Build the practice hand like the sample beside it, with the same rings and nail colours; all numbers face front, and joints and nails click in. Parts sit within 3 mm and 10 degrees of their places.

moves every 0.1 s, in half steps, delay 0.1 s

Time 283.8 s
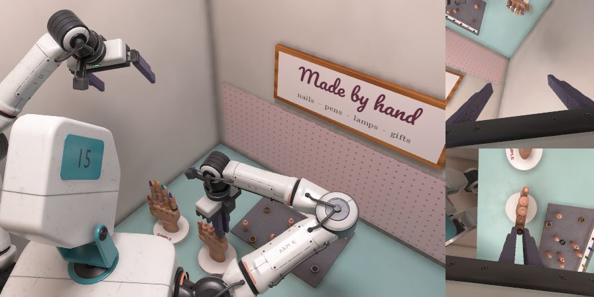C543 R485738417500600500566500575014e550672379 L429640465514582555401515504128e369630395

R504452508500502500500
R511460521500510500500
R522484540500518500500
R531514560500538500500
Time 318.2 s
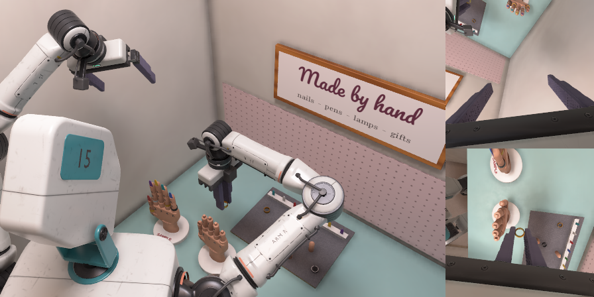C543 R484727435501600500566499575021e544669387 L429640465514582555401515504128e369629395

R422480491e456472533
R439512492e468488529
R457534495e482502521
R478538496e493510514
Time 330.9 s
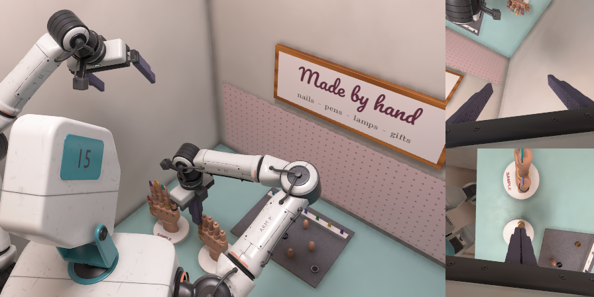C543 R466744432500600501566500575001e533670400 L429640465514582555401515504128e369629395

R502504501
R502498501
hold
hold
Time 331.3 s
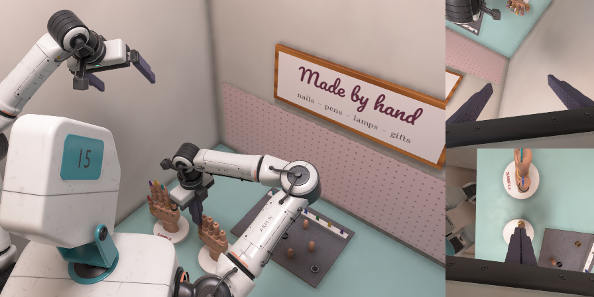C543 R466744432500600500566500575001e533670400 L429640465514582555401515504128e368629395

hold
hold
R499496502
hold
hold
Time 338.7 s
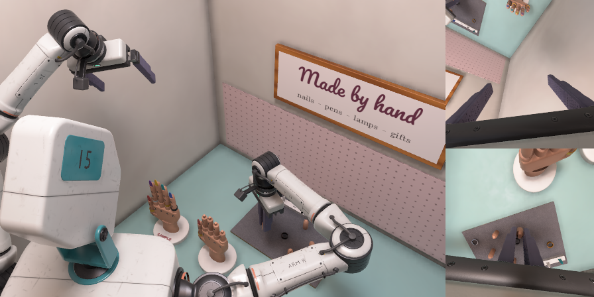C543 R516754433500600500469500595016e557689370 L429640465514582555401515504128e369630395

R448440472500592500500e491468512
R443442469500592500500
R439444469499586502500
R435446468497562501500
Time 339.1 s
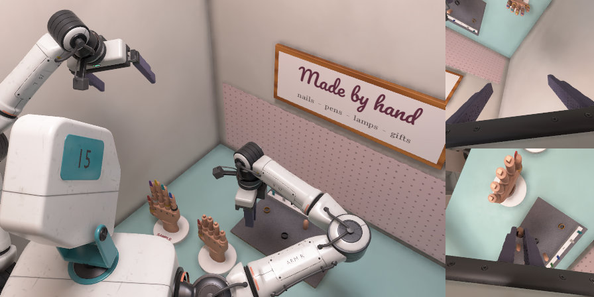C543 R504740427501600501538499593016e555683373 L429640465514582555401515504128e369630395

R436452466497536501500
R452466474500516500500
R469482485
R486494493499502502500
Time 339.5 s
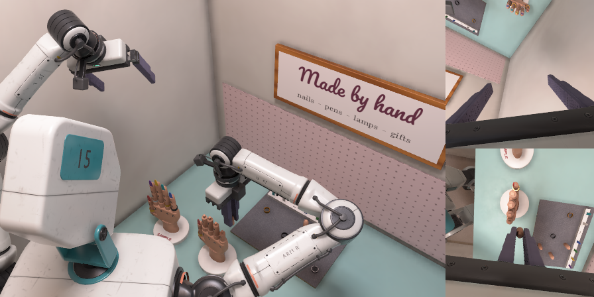C543 R491729420501600501565499576016e551676378 L429640465514582555401515504128e369630395

R496498499
hold
hold
R494500498
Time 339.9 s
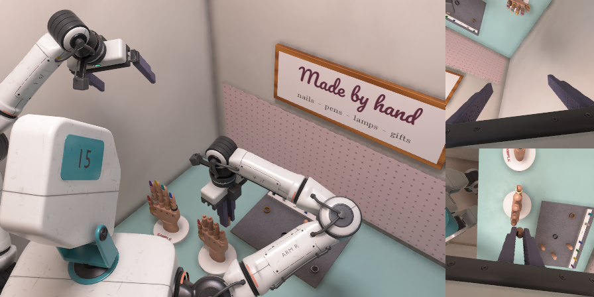C543 R489728419500600500566500575016e551675379 L429640465514582555401515504128e369630395

R488500493
R482504491e493488506
R480510491
R486518493
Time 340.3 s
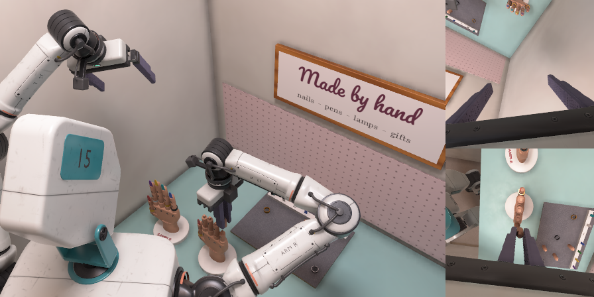C543 R486729418500600500566500575016e550674380 L429640465514582555401515504128e369629395

R495522496
R500520500
R499516502
R500514500
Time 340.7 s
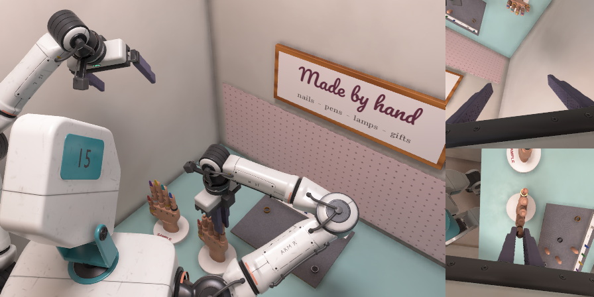C543 R485733417500600500566500575016e550675380 L429640465514582555401515504128e368629396

R501514498
R500518500
R500524500
R500528500
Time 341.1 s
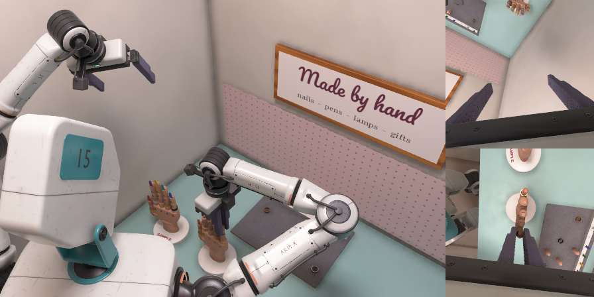C543 R485736417500600501566499575016e550676381 L429640465514582555401515504128e368629396

R500528500
R500530500
R500528500
R502516501
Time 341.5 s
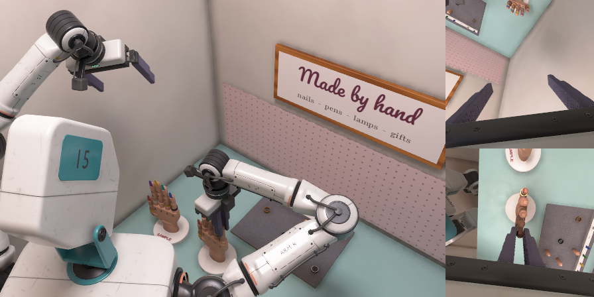C543 R485736417500600501566499575016e550676381 L429640464514582555401515504128e368629396

R502504501
R500502500
R500500500
hold
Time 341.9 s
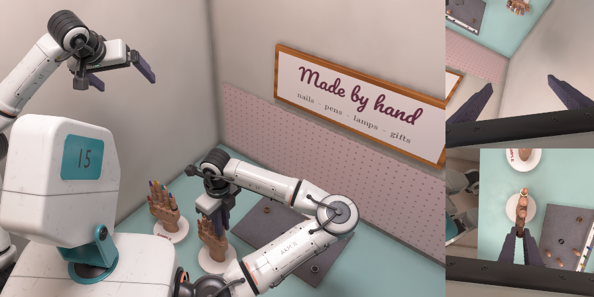C543 R485736417500600500566500575016e550677381 L429640465514582555401515504128e368629396

hold
R500500500500500500510
hold
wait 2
R500500500
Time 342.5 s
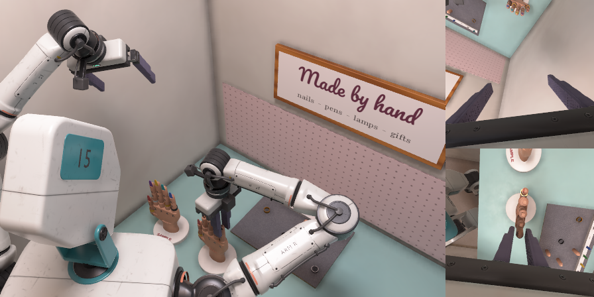C543 R485736417500600501566500575026e550677381 L429640465514582555401515504128e368629395

R500488500
R500472500500500500507
R502452501
R506442502e493476495
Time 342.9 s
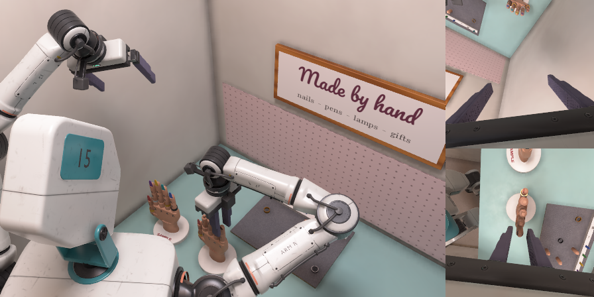C543 R485733417500600500566500575033e550676381 L429640465514582555401515504128e368629395

R520452509e498482489
R538474518
R559506530
R575534538
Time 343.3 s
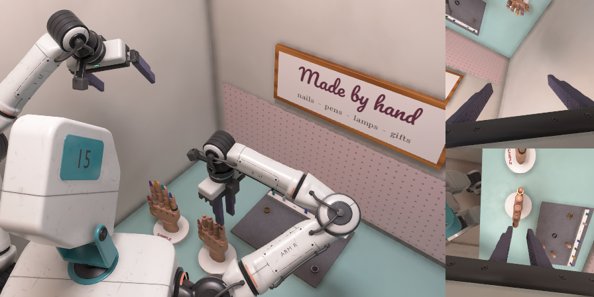C543 R489723419500600500566500575033e550673378 L429640465514582555401515504128e369630395

R585556542
R587568543
R582574543
R580580542
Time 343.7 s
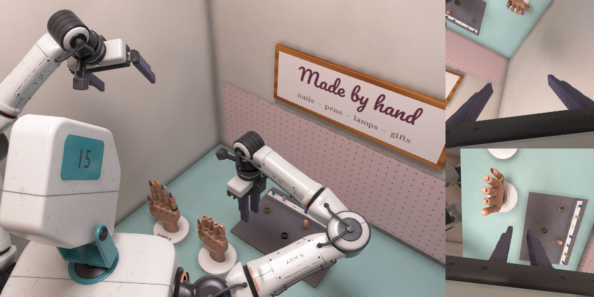C543 R507734428499600500566501575033e555682372 L429640465514582555401515504128e369630395

R579584540e507522488
R575584538
R564576534
R552568528
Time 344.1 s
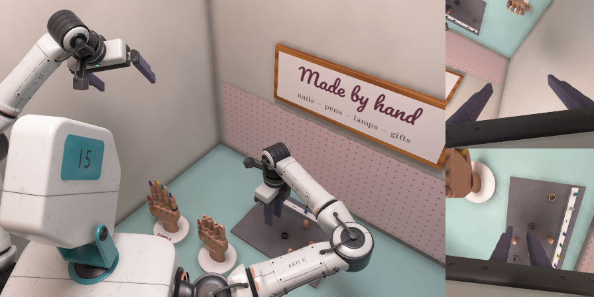C543 R525752437499600499566501575033e557688369 L429640465514582555401515504128e369630395

R535548519
R519528511
R508512507
hold
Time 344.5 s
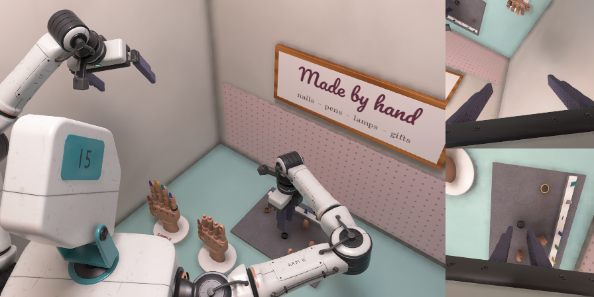C543 R534763441500600500566500575033e557691370 L429640465514582555401515504128e369630395

R500500500
R500500500
R500502500
R500508500
R500516500
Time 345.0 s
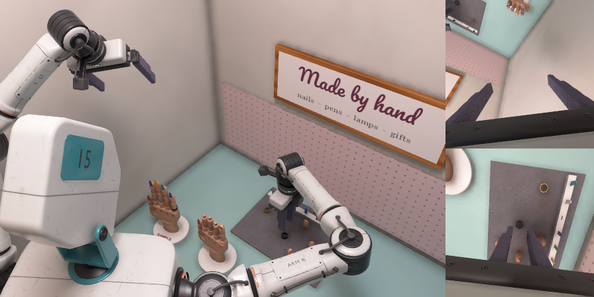C543 R534764441500600500566500575033e557691370 L429640465514582555401515504128e369630395

R500532500
R498546499
R500554500
R500550500
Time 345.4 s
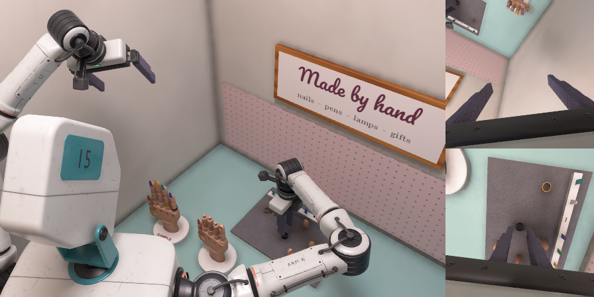C543 R534771441500600500566500575033e557693370 L429640465514582555401515504128e369630395

R500536500
R500522500
R500510500
hold
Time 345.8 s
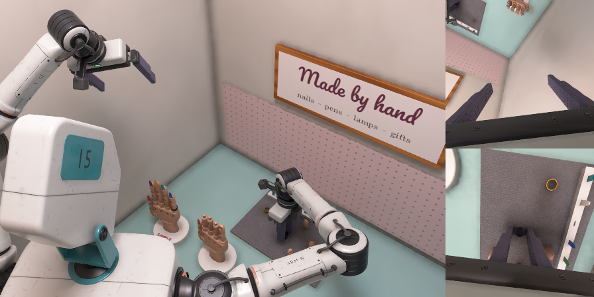C543 R534779441500600500566500575033e557695371 L429640465514582555401515504128e369630395

R499500502
R500500500500500500467
R500500500
hold
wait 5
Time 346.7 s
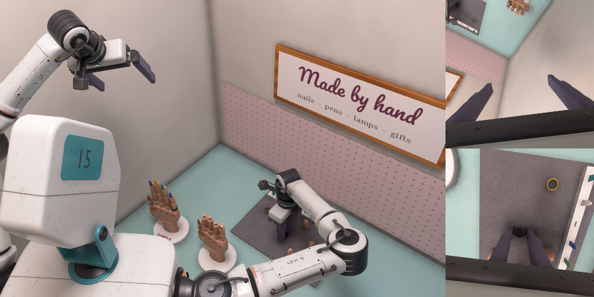C543 R534780441500600500566500575029e557695372 L429640465514582555401515504128e369630395

hold
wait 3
R500488500
R498472499
R489448494
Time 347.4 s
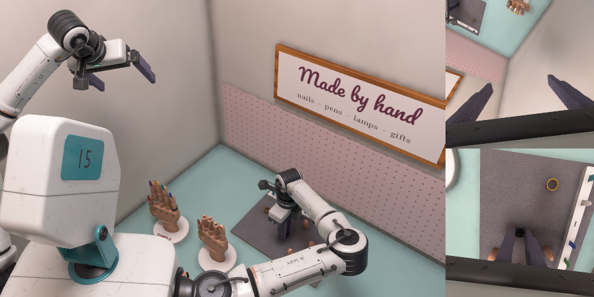C543 R534779441500600500566500575021e557695371 L429640465514582555401515504128e369630395

R477428487e501476492
R460412481
R448404474
R438404466
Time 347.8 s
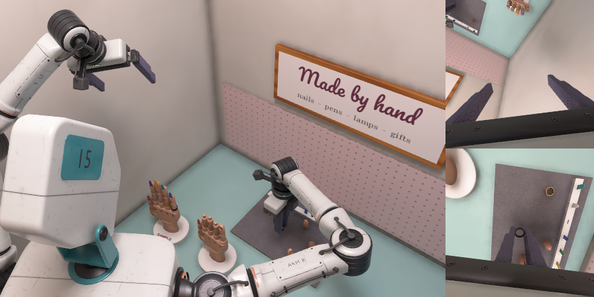C543 R529763439500600501566499575021e558691369 L429640465514582555401515504128e369630395

R432408464
R428412465
R424416464
R421420460e481458527
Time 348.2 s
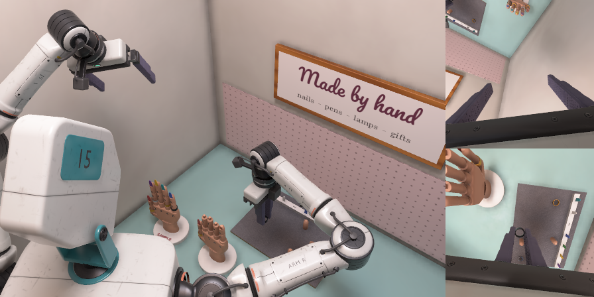C543 R514743431500600501566499575021e557685370 L429640465514582555401515504128e369630395

R419426460e479454528
R423438461e476458530
R433454467e478464526
R451472478
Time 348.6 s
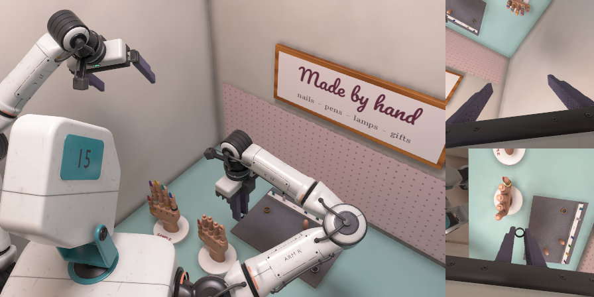C543 R496726423501600501566499575021e552676376 L429640465514582555401515504128e369629395

R469488485
R486496493
hold
hold
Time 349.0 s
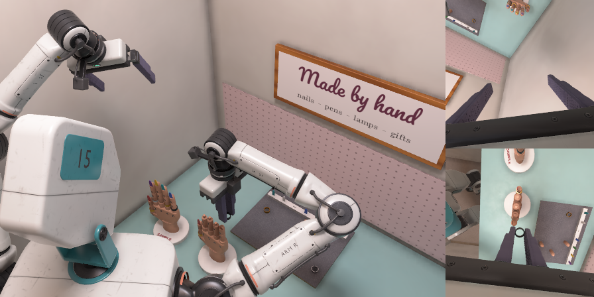C543 R489722419500600500566500575021e550672379 L429640465514582555401515504128e369629395

R500500500
R498500499
R494502498
R489504496
R483514494
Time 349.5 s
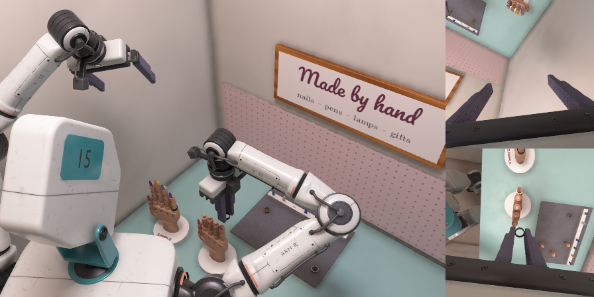C543 R488722419500600500566500575021e550672379 L429640465514582555401515504128e369629395

R480522491
R488528493
R494528498
R498524499
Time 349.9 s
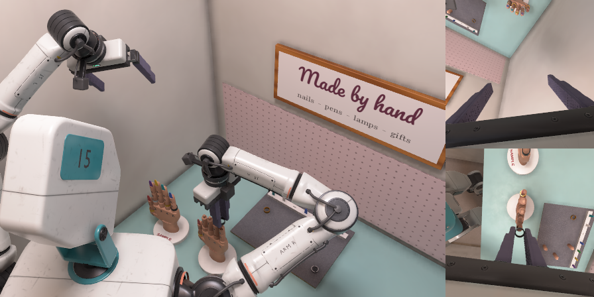C543 R485727417500600500566500575021e549673381 L429640465514582555401515504128e369629395

R500518500
R500518500
R500520500
R502528501
